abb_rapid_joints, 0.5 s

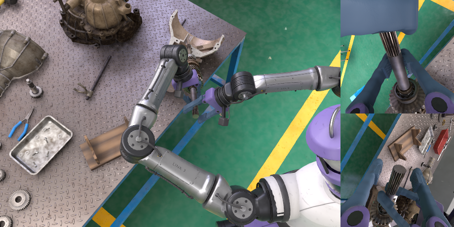R joints 106 -18 -95 69 -69 42 -77, 391 326 1069, 1 69 -72, 31 68 66, 55. L joints 113 55 -109 88 129 -100 30, 450 314 1044, -37 -29 -88, -1 95 -31, 12. Torso joints 213. Camera -148 455 2168, 45 -4 -89, -14 -99 -3
T_ROB_R: MoveAbsJ [106.5,-18.2,-95.0,69.1,-68.8,42.4,-77.3], vmax, fine, tool0;
T_ROB_R: g_MoveTo 55.4;
T_ROB_L: MoveAbsJ [113.1,55.1,-109.5,88.0,129.4,-100.1,30.4], vmax, fine, tool0;
T_ROB_L: g_MoveTo 12.4;
Set_torso [213.0];

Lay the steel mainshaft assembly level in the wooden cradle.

T_ROB_R: MoveAbsJ [106.6,-18.0,-95.3,70.1,-69.4,41.4,-76.5], vmax, fine, tool0;
T_ROB_R: g_MoveTo 15.4;
T_ROB_L: MoveAbsJ [113.8,55.0,-109.1,87.7,130.3,-101.0,31.2], vmax, fine, tool0;
T_ROB_L: g_MoveTo 0.0;
Set_torso [213.9];
